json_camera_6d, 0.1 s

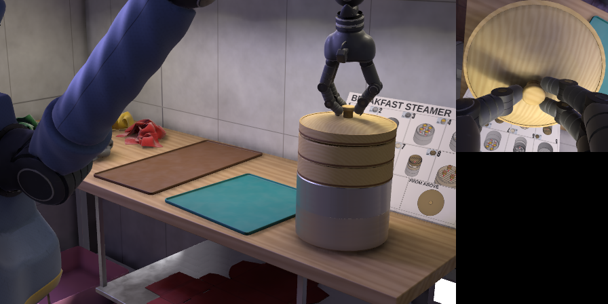R 275 -107 1484, 8 89 45, -90 -13 42, 21, tips 0 -23 176, 15 21 178, -15 21 178. Base. Camera 1455, 0 -96 -28
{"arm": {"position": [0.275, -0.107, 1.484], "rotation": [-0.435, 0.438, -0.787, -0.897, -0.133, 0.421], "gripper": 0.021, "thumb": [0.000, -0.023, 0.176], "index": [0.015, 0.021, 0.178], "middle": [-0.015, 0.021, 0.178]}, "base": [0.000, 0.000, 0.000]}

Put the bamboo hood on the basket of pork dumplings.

{"arm": {"position": [0.275, -0.103, 1.485], "rotation": [-0.380, 0.444, -0.811, -0.922, -0.118, 0.368], "gripper": 0.006, "thumb": [0.000, -0.012, 0.172], "index": [0.015, 0.012, 0.175], "middle": [-0.015, 0.013, 0.175]}, "base": [0.000, 0.000, 0.000]}
